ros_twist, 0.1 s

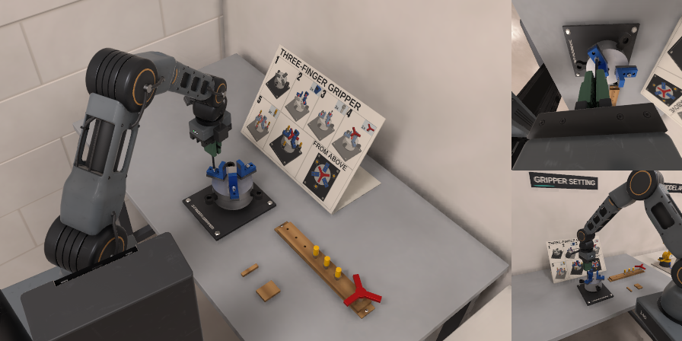R 318 -379 186, 0 0 -100, 28 -96 0, 4. Base. Camera -637 24 1162, 61 -34 -72, -49 -87 -1

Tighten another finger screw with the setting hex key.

twist: {linear: {x: 0.000, y: 0.000, z: 0.000}, angular: {x: 0.00, y: 0.00, z: 2.20}}
gripper: {position: 0.000}
cmd_vel: {linear: {x: 0.000, y: 0.000}, angular: {z: 0.00}}
